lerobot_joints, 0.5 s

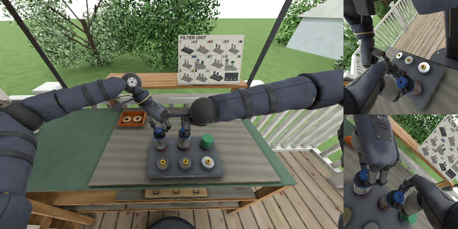R joints 113 28 -109 124 64 -72 97, 469 -39 1021, 0 1 -100, 99 11 1, 26, tips 15 26 124, 22 68 125, 6 66 125, -10 43 56, -22 42 51. L joints 92 41 -88 99 122 -71 -58, 461 79 1020, 1 0 -100, 37 93 0, 26, tips 13 -28 124, 22 -69 125, 3 -67 125, -10 -43 56, -22 -42 51. Torso joints 691. Base. Head 3 42. Camera 134 4 1409, 74 4 -67, 5 -100 0
{"right_j1.pos": 113.5, "right_j2.pos": 28.3, "right_j3.pos": -109.4, "right_j4.pos": 124.1, "right_j5.pos": 64.0, "right_j6.pos": -72.0, "right_j7.pos": 96.7, "right_grip.pos": 27, "right_thumb_x.pos": 14.9, "right_thumb_y.pos": 26.3, "right_thumb_z.pos": 123.9, "right_index_x.pos": 22.2, "right_index_y.pos": 68.0, "right_index_z.pos": 125.3, "right_middle_x.pos": 6.0, "right_middle_y.pos": 66.2, "right_middle_z.pos": 125.0, "right_ring_x.pos": -10.1, "right_ring_y.pos": 43.0, "right_ring_z.pos": 55.6, "right_little_x.pos": -21.9, "right_little_y.pos": 41.6, "right_little_z.pos": 50.7, "left_j1.pos": 91.5, "left_j2.pos": 40.5, "left_j3.pos": -87.9, "left_j4.pos": 98.9, "left_j5.pos": 122.0, "left_j6.pos": -71.2, "left_j7.pos": -57.7, "left_grip.pos": 27, "left_thumb_x.pos": 12.8, "left_thumb_y.pos": -27.6, "left_thumb_z.pos": 123.7, "left_index_x.pos": 22.5, "left_index_y.pos": -69.0, "left_index_z.pos": 125.1, "left_middle_x.pos": 3.4, "left_middle_y.pos": -67.3, "left_middle_z.pos": 124.9, "left_ring_x.pos": -10.1, "left_ring_y.pos": -42.6, "left_ring_z.pos": 55.8, "left_little_x.pos": -22.1, "left_little_y.pos": -42.0, "left_little_z.pos": 50.6, "t1.pos": 691.0, "forward.pos": 0.0, "left.pos": 0.0, "turn_left.pos": 0.0, "pan.pos": 2.9, "tilt.pos": 42.0}

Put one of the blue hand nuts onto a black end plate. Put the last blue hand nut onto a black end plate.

{"right_j1.pos": 112.8, "right_j2.pos": 16.5, "right_j3.pos": -107.9, "right_j4.pos": 116.7, "right_j5.pos": 74.5, "right_j6.pos": -92.4, "right_j7.pos": 127.4, "right_grip.pos": 11, "right_thumb_x.pos": 16.8, "right_thumb_y.pos": 69.2, "right_thumb_z.pos": 103.0, "right_index_x.pos": 20.0, "right_index_y.pos": 42.3, "right_index_z.pos": 115.5, "right_middle_x.pos": 5.4, "right_middle_y.pos": 45.8, "right_middle_z.pos": 115.8, "right_ring_x.pos": -10.6, "right_ring_y.pos": 42.6, "right_ring_z.pos": 55.8, "right_little_x.pos": -21.5, "right_little_y.pos": 41.6, "right_little_z.pos": 50.8, "left_j1.pos": 89.6, "left_j2.pos": 29.4, "left_j3.pos": -85.4, "left_j4.pos": 85.5, "left_j5.pos": 126.2, "left_j6.pos": -93.6, "left_j7.pos": -87.7, "left_grip.pos": 11, "left_thumb_x.pos": 20.2, "left_thumb_y.pos": -70.6, "left_thumb_z.pos": 101.5, "left_index_x.pos": 20.3, "left_index_y.pos": -43.7, "left_index_z.pos": 115.3, "left_middle_x.pos": 4.9, "left_middle_y.pos": -46.0, "left_middle_z.pos": 115.1, "left_ring_x.pos": -10.6, "left_ring_y.pos": -42.1, "left_ring_z.pos": 56.2, "left_little_x.pos": -21.4, "left_little_y.pos": -41.2, "left_little_z.pos": 51.0, "t1.pos": 692.4, "forward.pos": 0.0, "left.pos": 0.0, "turn_left.pos": 0.0, "pan.pos": 2.9, "tilt.pos": 41.9}
